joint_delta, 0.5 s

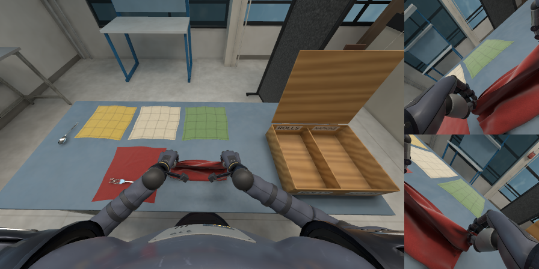R joints 4 35 -52 123 -15 -69 59, 404 -111 79, 18 2 -98, 98 10 19, 0, tips 16 49 121, 22 59 126, 4 54 125, -13 50 122, -28 51 109. L joints -7 31 -37 124 -12 -62 45, 405 135 80, 18 -2 -98, -98 12 -18, 0, tips 16 -45 122, 21 -57 126, 4 -54 124, -12 -51 122, -28 -53 109. Torso joints 834. Base. Head 0 54. Camera 123 0 715, 58 0 -81, 0 -100 0

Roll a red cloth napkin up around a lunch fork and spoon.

R385529470543295545596500t501511495i498484494m501494497r500499500l500500500 L352516503543304606597500t501488495i499511496m500503498r500500500l500500500 B500500500 E500500
